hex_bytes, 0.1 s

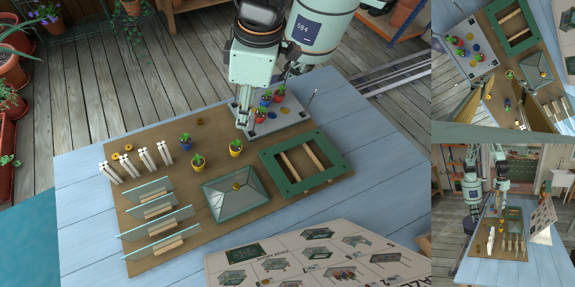R 78 480 378, 1 100 2, -24 3 -97, 56. Base. Camera 680, -1 86 50, 100 1 0

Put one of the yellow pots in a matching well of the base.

7E18558BB8037F586CAEE800800800
